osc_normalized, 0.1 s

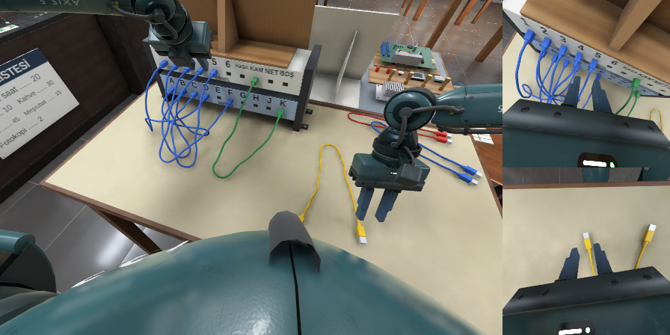R 329 -200 61, -41 -2 -91, -5 100 0, 28. L 594 208 204, 60 0 -80, 0 -100 1, 23. Base. Head 8 52. Camera 104 11 461, 61 9 -79, 14 -99 0

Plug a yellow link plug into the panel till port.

[0.000, -0.001, -0.036, -0.004, 0.074, -0.007, 0.54, 0.000, 0.000, 0.000, 0.000, 0.000, 0.000, 0.58, 0.000, 0.000, 0.000, 0.000, 0.000]
